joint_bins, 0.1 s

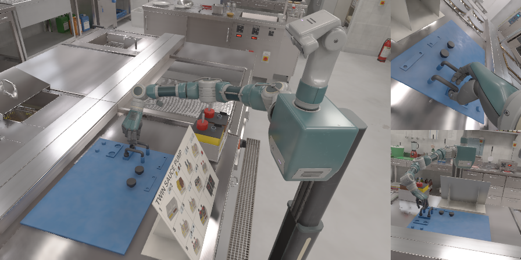R joints 60 52 -61 44 112 -77 -89, 586 -405 78, -1 0 -100, 35 94 0, 24, tips 15 27 125, 24 66 125, 6 66 126, -10 40 66, -22 39 59. Torso joints 837. Base. Camera 475 683 892, -12 -82 -57, -99 10 8

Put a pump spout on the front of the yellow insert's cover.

128 128 128 128 128 128 128 63 128 128 128 128 128 128 128 128 128 128 128 128 128 128 128 128 128 128 128
